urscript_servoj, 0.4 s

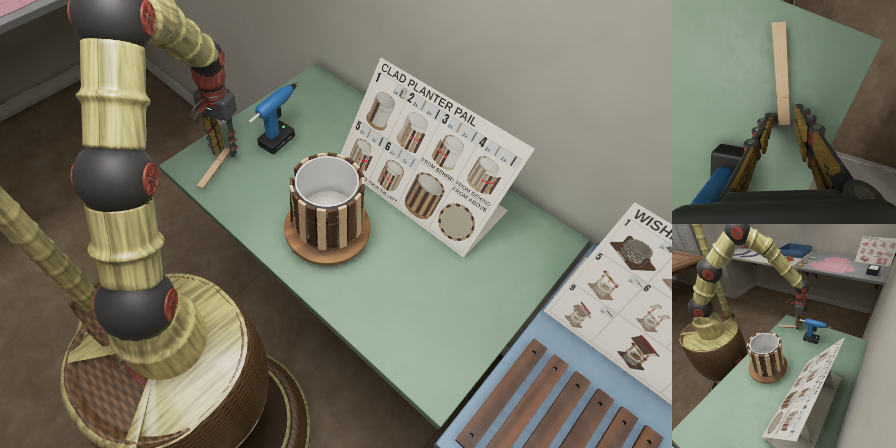R joints -40 31 6 103 2 44 19, 462 367 28, -6 -3 -100, -34 94 -1, 35. Torso joints 122. Base. Camera 23 -472 1001, 40 38 -83, 69 -72 0
servoj([-0.6944, 0.5397, 0.1080, 1.7980, 0.0270, 0.7598, 0.3233])
rq_move(188)
set_torso([0.122])
set_base([0.000, 0.000, 0.0000])

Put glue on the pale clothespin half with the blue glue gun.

servoj([-0.6946, 0.5150, 0.0959, 1.7956, 0.0260, 0.7985, 0.3250])
